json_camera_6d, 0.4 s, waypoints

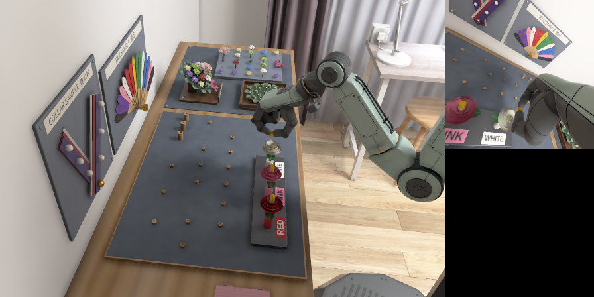R 136 -39 1111, -5 77 64, -90 -31 32, 1, tips 22 41 128, 25 67 130, 8 54 76, -14 52 67. Base. Camera 809, 4 -78 -63
{"arm": {"position": [0.136, -0.039, 1.111], "rotation": [-0.442, 0.555, -0.705, -0.896, -0.313, 0.316], "gripper": 0.001, "thumb": [0.022, 0.041, 0.128], "index": [0.025, 0.067, 0.130], "middle": [0.008, 0.054, 0.076], "ring": [-0.014, 0.052, 0.067]}, "base": [0.000, 0.000, 0.000]}

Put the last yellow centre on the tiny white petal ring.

{"arm": {"position": [0.140, -0.036, 1.107], "rotation": [-0.441, 0.552, -0.707, -0.896, -0.306, 0.320], "gripper": 0.000, "thumb": [0.023, 0.045, 0.126], "index": [0.026, 0.062, 0.128], "middle": [0.008, 0.053, 0.077], "ring": [-0.013, 0.051, 0.068]}, "base": [0.000, 0.000, 0.000]}
